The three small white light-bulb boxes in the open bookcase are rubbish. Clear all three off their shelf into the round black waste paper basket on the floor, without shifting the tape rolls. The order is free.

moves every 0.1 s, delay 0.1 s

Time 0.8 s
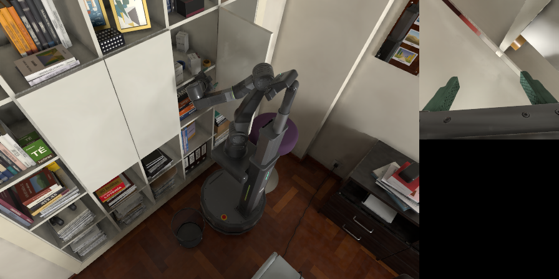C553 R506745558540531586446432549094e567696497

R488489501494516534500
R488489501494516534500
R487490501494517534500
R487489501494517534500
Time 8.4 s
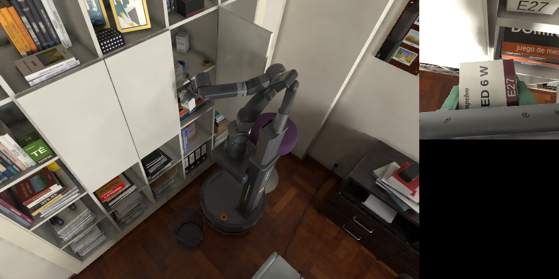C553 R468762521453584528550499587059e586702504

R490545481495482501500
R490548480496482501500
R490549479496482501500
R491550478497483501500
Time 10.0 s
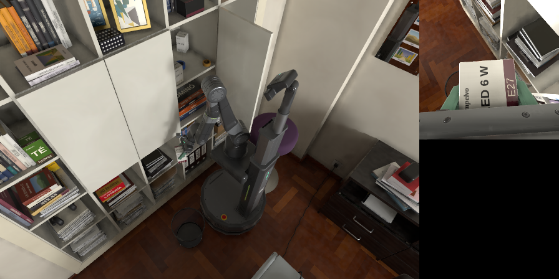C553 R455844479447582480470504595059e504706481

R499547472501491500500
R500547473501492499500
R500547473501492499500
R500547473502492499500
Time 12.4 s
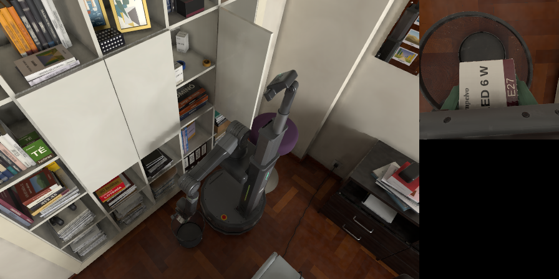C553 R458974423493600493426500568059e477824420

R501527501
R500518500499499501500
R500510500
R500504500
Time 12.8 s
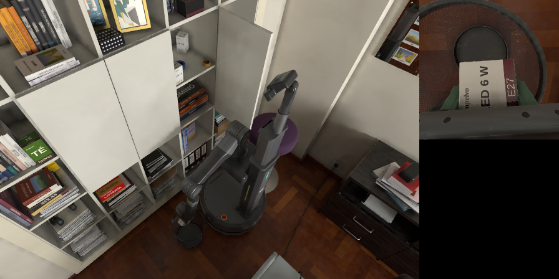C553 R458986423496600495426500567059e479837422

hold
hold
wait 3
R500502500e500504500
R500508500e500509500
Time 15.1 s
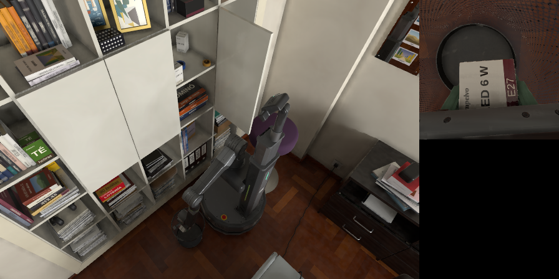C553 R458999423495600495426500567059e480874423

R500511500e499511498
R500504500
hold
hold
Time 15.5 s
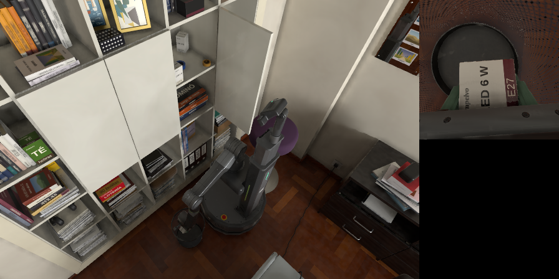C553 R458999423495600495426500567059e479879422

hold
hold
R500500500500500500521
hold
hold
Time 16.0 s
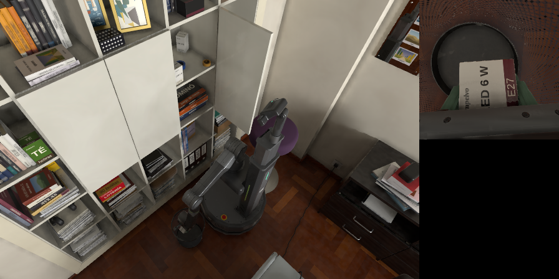C553 R458999423495600495426500567059e480879423

hold
hold
hold
hold
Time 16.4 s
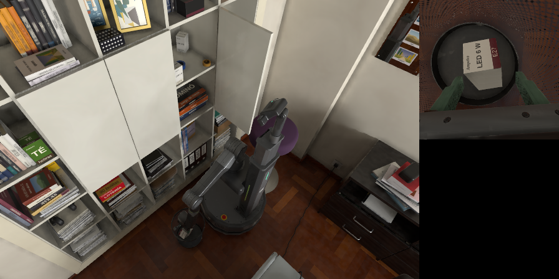C553 R458999423495600495426500567080e480879423

hold
hold
R500498500
R501494500e500495500
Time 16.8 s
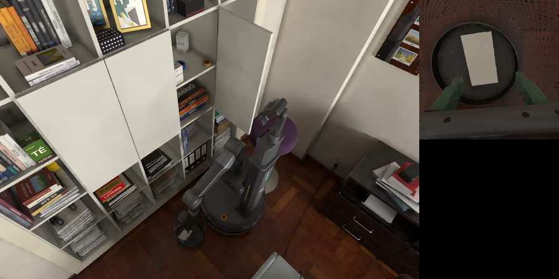C553 R458999423495600495426500567080e480879423

R500488500e500489500
R500482500e500483500
R500477501e499478499
R500476500e499477499
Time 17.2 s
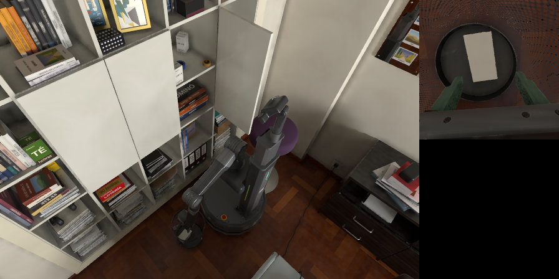C553 R458999423495600495426500567080e479874422

R500479500e500480500
R500479500e500480500
R500480500e500481500
R500481500e501482500
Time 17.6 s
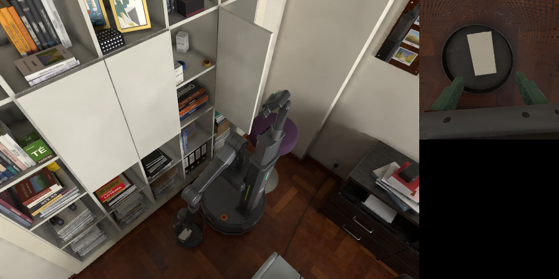C553 R458999423495600495426500567080e479864422

R500480500e500481500
R500481500e500482500
R500483500e501484501
R501481501e501482501
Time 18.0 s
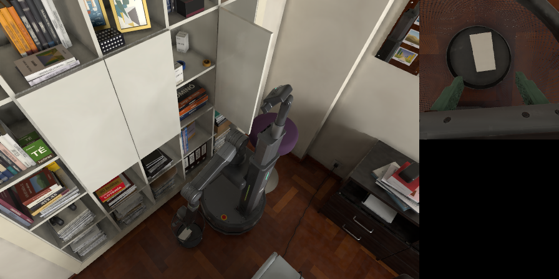C553 R458999423495600495426500567080e479856422

R500477500e500478500
R500477500e500479500
R500478500e500480500
R500480501e500481501
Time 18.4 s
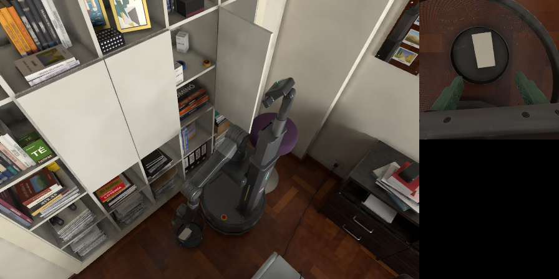C553 R458995423495600495426500567080e479847422

R500483500e501485501
R500489500e502491502
hold
hold
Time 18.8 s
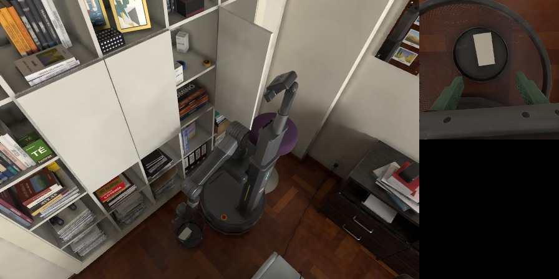C553 R458989423495600495426500567080e480840422

hold
hold
hold
R500495501500500500514
R500490501
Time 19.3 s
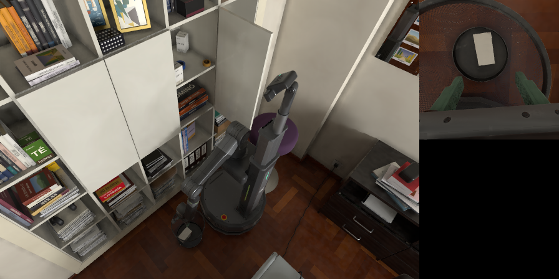C553 R458989423495600495426500567080e480840423

R500481500
R500472499
R499462499498500502500
R499454500496500504500
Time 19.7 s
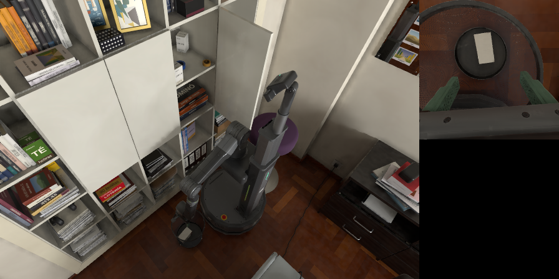C553 R458981423495600495426500567094e478832421

R499448499493500506500
R498446499491501508500
R498445502491501508500
R498446506492501507500
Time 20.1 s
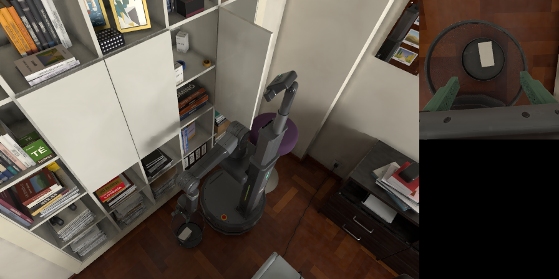C553 R458960423487598485426500568094e476811418

R498446509493502507500
R498446512494502506500
R498447514494502505500
R498448516495503505500
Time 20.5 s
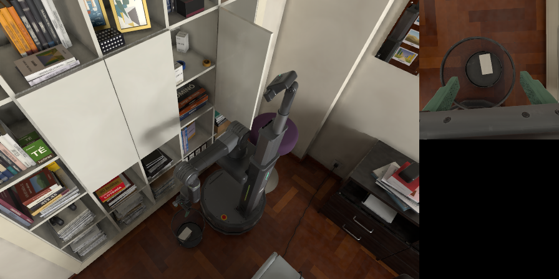C553 R457936426476594476428500569094e474791421

R498448517496503505500
R498448518496503505500
R499448519496504504500
R499449519497504503500
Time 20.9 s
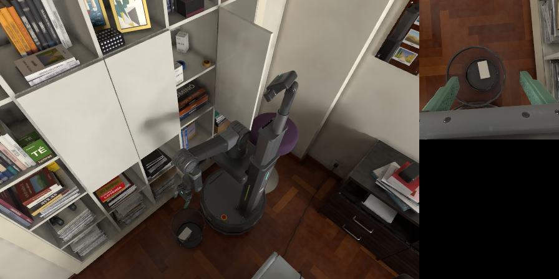C553 R456913433469590471431499572094e474771427

R499449520498503503500
R500449520498503503500
R500449521498504503500
R500449521499504503500
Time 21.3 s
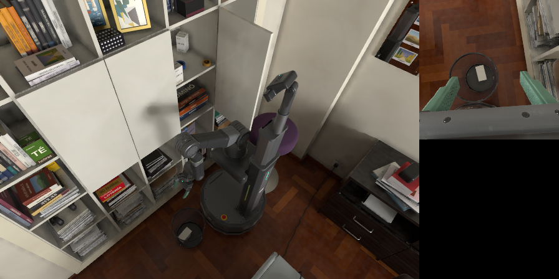C553 R456891441463588469434499576094e477750438

R501449521499503502500
R502450521500503501500
R502450522500504501500
R502450523500504501500
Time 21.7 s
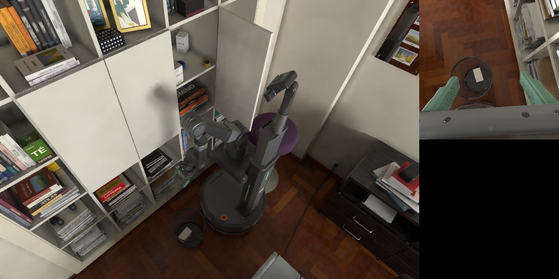C553 R457869450459586470438498579094e487728453

R503451524501503501500
R503451524502503500500
R504451524502503500500
R504451524502503500500
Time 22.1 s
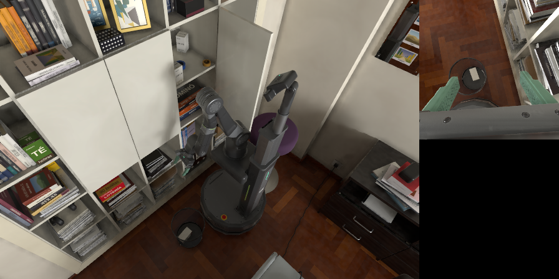C553 R458848460457586473443497582094e506708472

R504452525502503500500
R504452527503503499500
R504452529503503499500
R504453529502502499500
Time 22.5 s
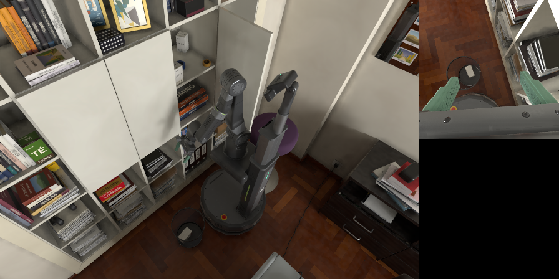C553 R460827471456587478446494584094e534697490

R504454529500501498500
R505456530499501497500
R506457531497500497500
R506457532496499497500
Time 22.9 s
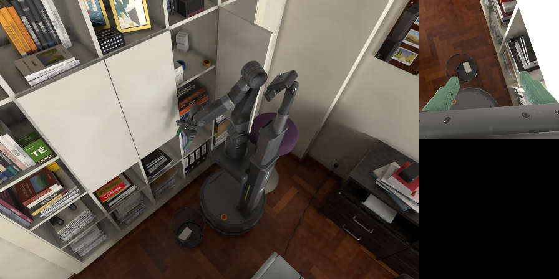C553 R462807484458588479448495585094e559696501

R506458533495498496500
R507459534495498496500
R508460535495498496500
R509460534495498496500
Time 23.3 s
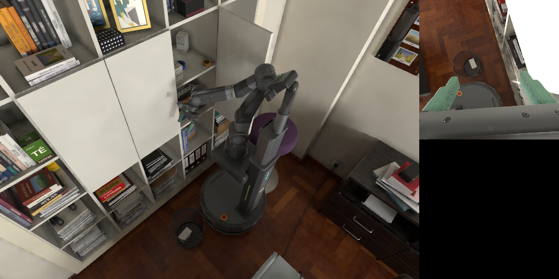C553 R466788498463588472446504584094e571698497

R511459534495499497500
R512459533495499498500
R513459533496500499500
R514459532497502500500
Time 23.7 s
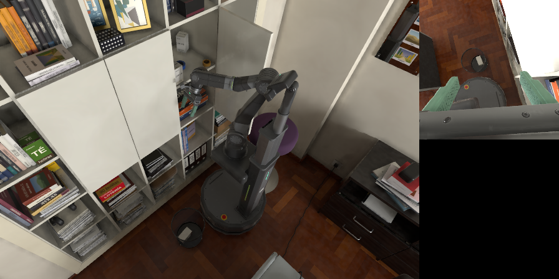C553 R471770512467587464444512582094e571698490

R515458531499503501500
R514458531500504503500
R511460534501506505500
R506463537501508506500
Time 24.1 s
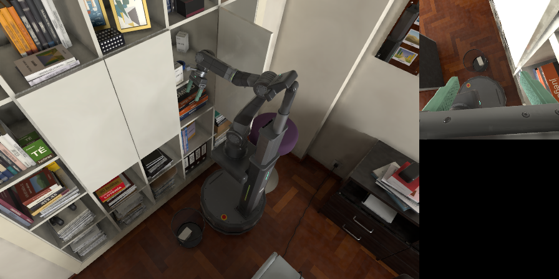C553 R478752525463585464448513584094e569699484

R497468540502509506500
R487474541502508507500
R479480539502507508500
R475485536502507507500
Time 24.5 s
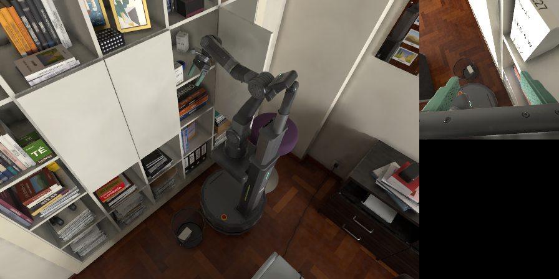C553 R478738542451582471457506590094e562697484

R476489529501506506500
R480492522501504505500
R487495514501503504500
R493497508
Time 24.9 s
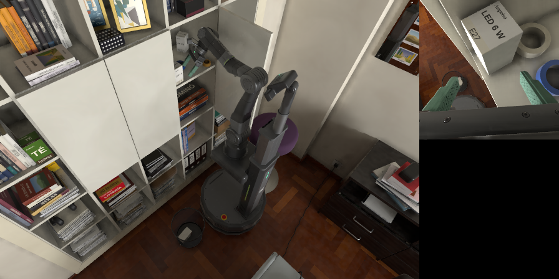C553 R468733555442578477464501593094e555696491

R497498503
hold
hold
hold
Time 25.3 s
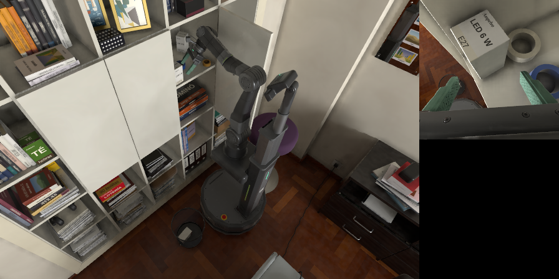C553 R466732557440577478465500594094e553696493

R499500500500499501500
R497500500500497501500
R494501499499494501500
R492501498499491502500
R489502496499489503500
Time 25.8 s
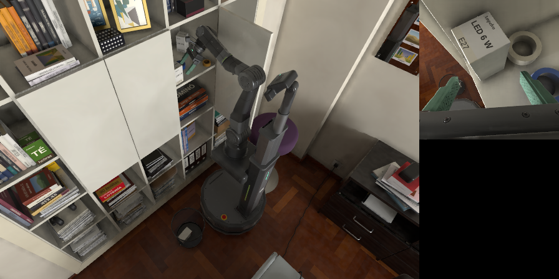C553 R465732557440576475461500592094e552696494

R487502494498487503500
R485502492498486503500
R485502492498486503500
R486502490498488503500
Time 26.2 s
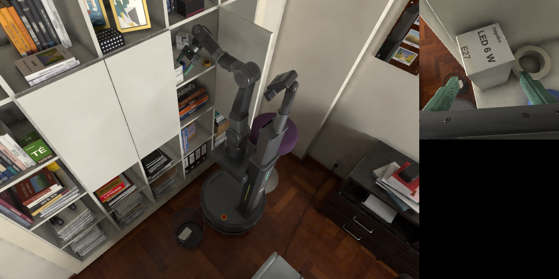C553 R459733554443573462445500583094e547696500

R486502489498490503500
R487501488498492502500
R490501489498494501500
R493501491498496501500
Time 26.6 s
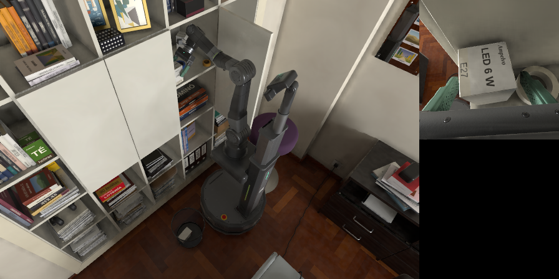C553 R453734550447570451432500573094e542696505

R496501494499498501500
R498500497500499501500
hold
hold
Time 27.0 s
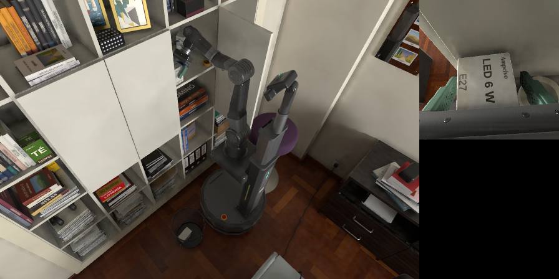C553 R451734547448568448429500571094e541696505

R501500500500500500462
hold
hold
hold
hold
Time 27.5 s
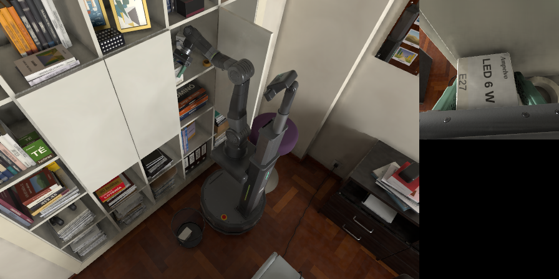C553 R451734547448568448429500570064e541696505

hold
R501499500
R502497500500500500496
R504495500
R506492501
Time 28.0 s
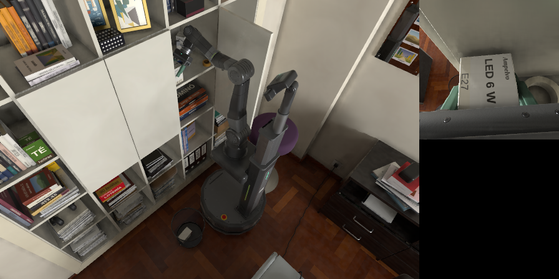C553 R451734548449568448429500570059e541696505

R508490501
R507491501
R505494501
R502497500
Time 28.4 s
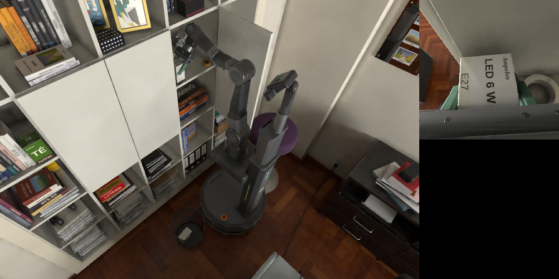C553 R454730548448568448429500570059e542696505

hold
hold
hold
R504499498
R509498494500501501500
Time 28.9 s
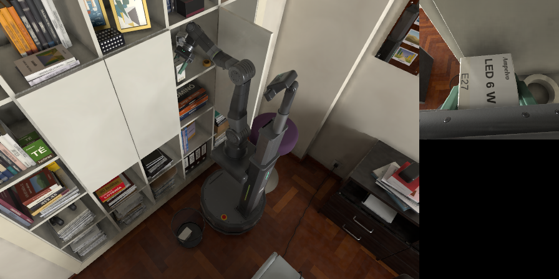C553 R454730548448568448429500570059e542696505

R516497489501502502500
R523496484502503501500
R530495477503503500500
R533495472503502498500
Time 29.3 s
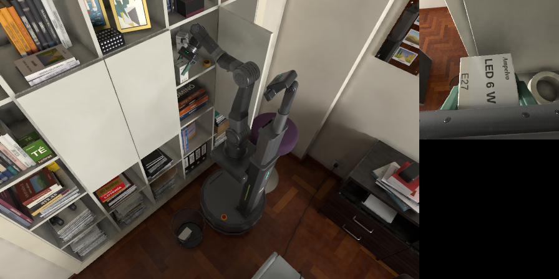C553 R460729544446568450431498572059e548696498

R529498469504501494500
R521504468504500491500
R509511464505499490500
R499517461505499489500
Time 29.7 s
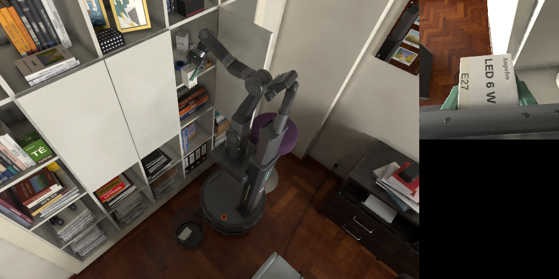C553 R472729531450574455433499574059e561697486

R491523459505499489500
R485528459504499490500
R481530460504500493500
R479531462505501495500
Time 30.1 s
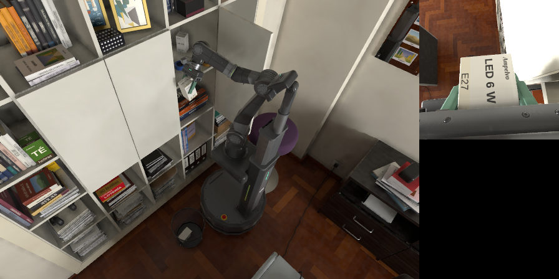C553 R469738513463584461432504573059e570698489

R480532463504502498500
R481534463504503500500
R483536465503503501500
R483538466502502501500
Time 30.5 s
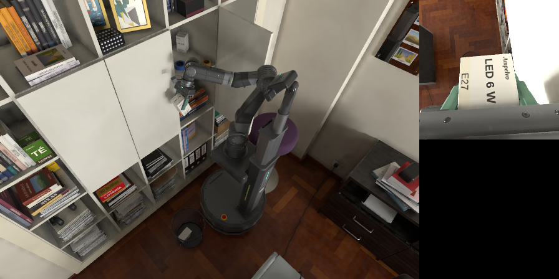C553 R461753497467589468434502575059e571698497

R485540466501502501500
R487542467501502502500
R490542468500502503500
R493543469500502503500
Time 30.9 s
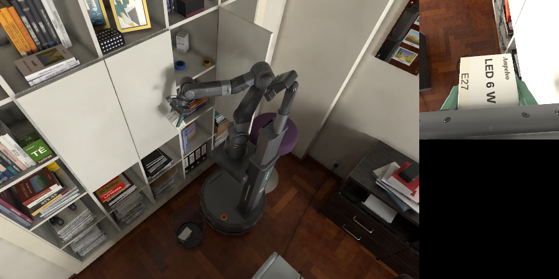C553 R454770482464589471436499577059e566697501

R495544469500502503500
R497545470499502503500
R499546471499501502500
R501547472499500502500
